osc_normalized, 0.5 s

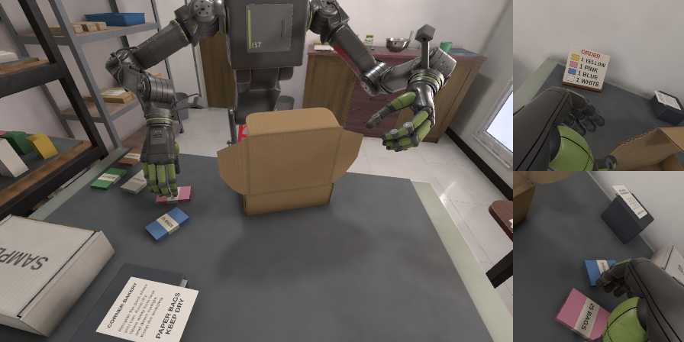R 521 -348 61, 1 0 -100, 100 -5 1, 76, tips 15 1 125, 21 92 126, 4 92 126, -13 93 121, -28 94 107. L 632 115 210, -1 -85 -53, -100 -1 3, 40, tips 15 -19 124, 21 -74 125, 4 -74 126, -13 -75 121, -27 -77 109. Base. Camera 1009 -226 437, -78 15 -61, 19 98 -1

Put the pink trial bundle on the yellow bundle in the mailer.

[0.044, -0.013, -0.200, 0.000, 0.000, -0.042, -0.39, -0.001, 0.046, 0.000, 0.000, -0.025, 0.000, 0.000, -0.024, 0.000, 0.000, -0.026, 0.000, 0.002, -0.017, 0.008, 0.000, 0.000, 0.000, 0.000, 0.000, 0.000, 0.17, 0.000, 0.000, 0.000, 0.000, 0.000, 0.000, 0.000, 0.000, 0.000, 0.000, 0.000, 0.000, 0.000, 0.000, 0.000, 0.000, 0.000, 0.000]
